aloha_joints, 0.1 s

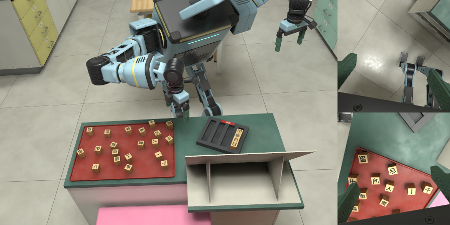R joints 139 56 -93 112 -78 96 -46, 474 -276 190, -1 0 -100, 98 21 -1, 110. L joints 16 129 34 117 128 -83 42, 413 312 281, 0 0 -100, 0 -100 0, 110. Torso joints 310. Base. Camera 1286 -592 1056, -67 23 -71, 40 91 -8
[0.280, 2.249, 0.595, 2.042, 2.234, -1.450, 0.738, 1.00, 2.433, 0.982, -1.628, 1.957, -1.357, 1.682, -0.797, 1.00, 0.310, 0.000, 0.000, 0.000]

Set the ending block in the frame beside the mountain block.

[0.280, 2.250, 0.596, 2.041, 2.234, -1.450, 0.738, 1.00, 2.381, 1.017, -1.646, 1.979, -1.410, 1.640, -0.816, 0.64, 0.310, 0.000, 0.000, 0.000]
